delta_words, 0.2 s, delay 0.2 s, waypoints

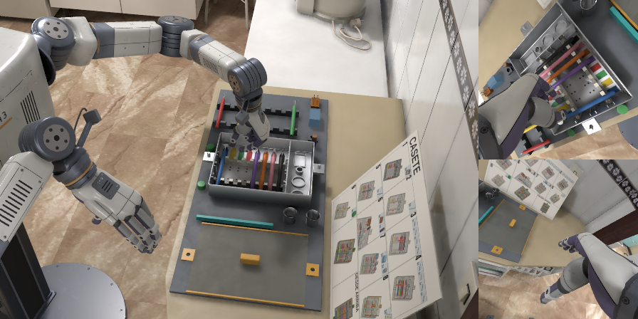R -190 810 636, 0 100 0, 94 0 -33, 96, tips 15 -12 123, 21 106 124, 4 106 125, -13 107 122, -28 104 102. L 17 1001 1056, -52 84 13, -84 -54 7, 5, tips 15 -33 124, 16 -61 125, 7 -45 66, -10 -41 59, -21 -39 53. Base. Camera 1078, 1 71 71, 100 -2 0

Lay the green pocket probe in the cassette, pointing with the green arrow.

R right 1 away 2 L right 70 away 80 tipnear 4 tipright 14 close 1t500500500i499499500m500501506r500501505l500500504 B500500500
